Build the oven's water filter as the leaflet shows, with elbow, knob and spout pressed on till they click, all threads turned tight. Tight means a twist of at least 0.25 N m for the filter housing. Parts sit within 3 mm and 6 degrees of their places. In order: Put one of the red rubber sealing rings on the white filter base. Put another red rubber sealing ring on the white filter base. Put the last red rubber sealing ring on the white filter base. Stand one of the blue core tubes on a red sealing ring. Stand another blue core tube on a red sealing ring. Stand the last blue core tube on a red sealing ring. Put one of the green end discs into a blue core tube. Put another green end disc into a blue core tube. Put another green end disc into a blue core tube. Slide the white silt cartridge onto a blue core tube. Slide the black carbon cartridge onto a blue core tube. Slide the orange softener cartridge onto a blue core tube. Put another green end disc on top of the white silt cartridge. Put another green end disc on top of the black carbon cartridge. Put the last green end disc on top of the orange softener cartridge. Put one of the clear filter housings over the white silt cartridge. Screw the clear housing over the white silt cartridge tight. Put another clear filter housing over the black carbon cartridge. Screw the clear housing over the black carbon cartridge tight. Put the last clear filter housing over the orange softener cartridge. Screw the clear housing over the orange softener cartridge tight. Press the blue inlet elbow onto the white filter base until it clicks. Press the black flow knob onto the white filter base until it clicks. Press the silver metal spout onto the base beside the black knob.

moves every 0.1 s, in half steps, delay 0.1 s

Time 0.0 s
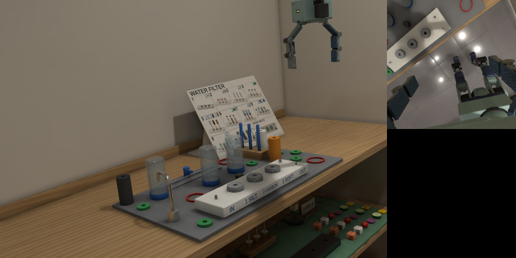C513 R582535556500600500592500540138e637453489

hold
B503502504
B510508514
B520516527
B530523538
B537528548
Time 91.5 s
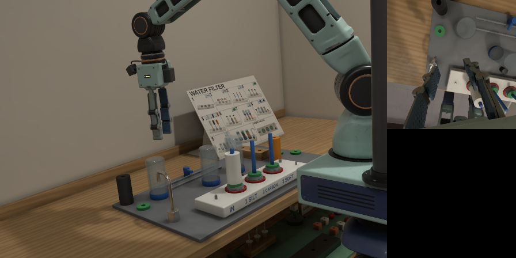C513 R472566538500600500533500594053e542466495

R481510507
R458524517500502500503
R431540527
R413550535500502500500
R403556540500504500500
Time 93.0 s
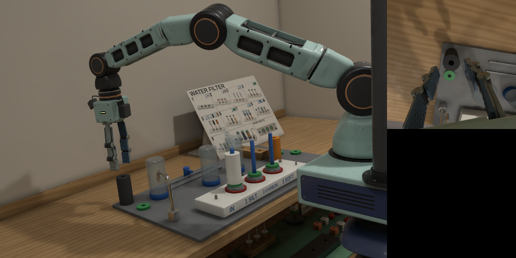C513 R437588552500600500537500593056e512501510

R501520499
R501540499
R500554497
R499558499
R500546500
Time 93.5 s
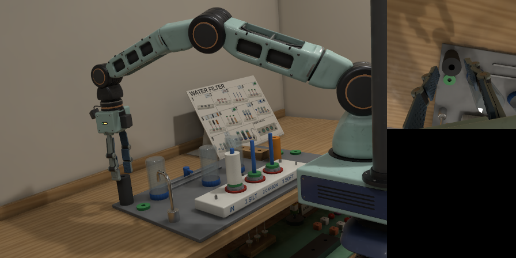C513 R437599551500600500537500593056e511505511

R501532501
R500514500
R500504500
hold
R500500500500500500477
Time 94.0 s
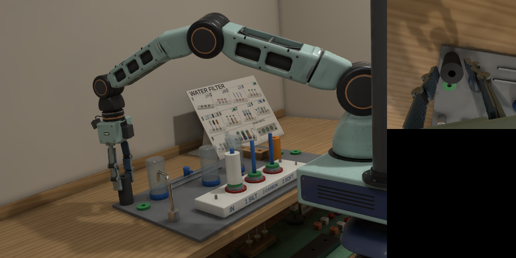C513 R437604551500600500537500593056e510506511

hold
hold
hold
hold
hold
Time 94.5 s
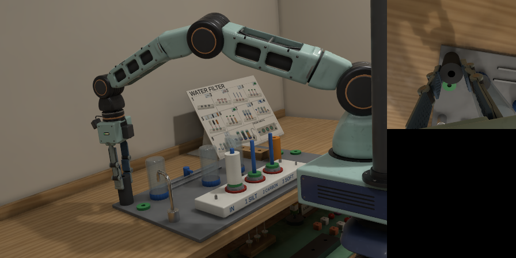C513 R437604551500600500537500593038e510506511

R500500500500500500493
R500500500500500500504
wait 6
R500476500
R503450500
R507416501
R514400499
R524394500
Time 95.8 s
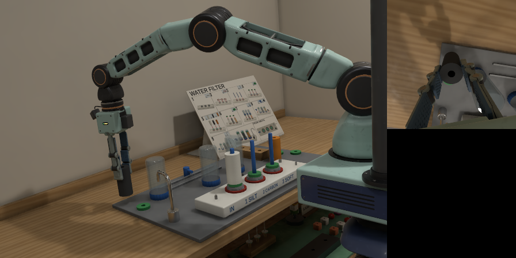C513 R438590551500600500537500593038e514498510

R535400499e530444484
R545408500
R557416500
R571430501
R581444500
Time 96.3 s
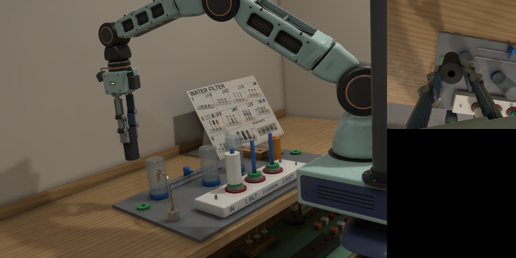C513 R450565551499600500536500593038e526480505

R594456500
R606466501
R615480500
R616492499
R616500499
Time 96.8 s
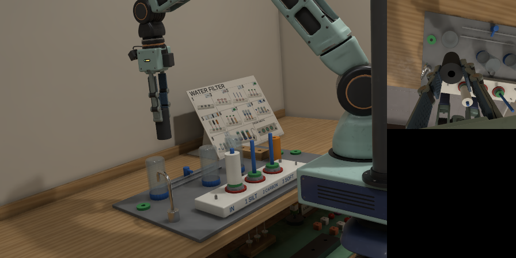C513 R477556551499600500536500593038e548463499

R620506500
R620508500
R619508501
R619508501
R616510499
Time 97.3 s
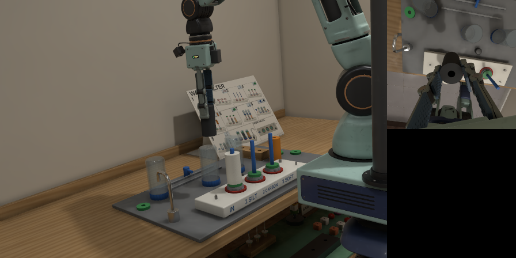C513 R510558551499600500537500593038e572454494

R600512498
R585514501
R555516501
R531516501
R510510501
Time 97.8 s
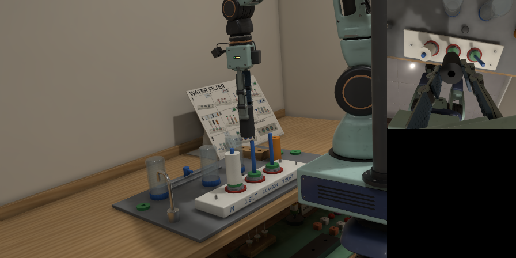C513 R533562551499600500537500593038e583453490

hold
R500500500
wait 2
R500504500
R501508499500502500500
R501510499
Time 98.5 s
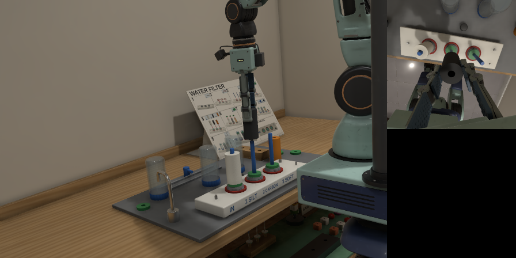C513 R534564551500600500537500593038e583453491

R500510500500500500500
R499510499
R500510500
R500506500
hold
